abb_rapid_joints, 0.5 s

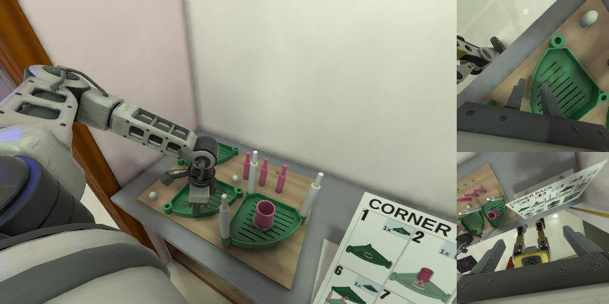R joints 150 22 -119 83 -36 98 -130, 389 -106 507, 0 0 -100, 0 -100 0, 110. L joints 94 72 -125 122 -106 74 8, 293 340 72, -14 15 -98, 71 70 0, 31. Torso joints 466. Base. Head 40 39. Camera 105 55 550, 59 50 -64, 64 -76 0
T_ROB_R: MoveAbsJ [150.5,21.6,-119.5,83.1,-36.3,97.6,-129.9], vmax, fine, tool0;
T_ROB_R: g_MoveTo 110.0;
T_ROB_L: MoveAbsJ [93.5,72.2,-125.5,121.8,-105.8,74.3,7.5], vmax, fine, tool0;
T_ROB_L: g_MoveTo 30.5;
Set_torso [466.1];
Set_base [0.0,0.0,0.0];
Set_head [40.1,39.4];

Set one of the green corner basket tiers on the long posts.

T_ROB_R: MoveAbsJ [150.4,21.7,-119.5,83.3,-36.3,97.5,-129.9], vmax, fine, tool0;
T_ROB_L: MoveAbsJ [88.5,71.2,-123.0,120.1,-107.7,72.7,8.4], vmax, fine, tool0;
Set_torso [467.1];
Set_base [-0.1,0.0,0.0];
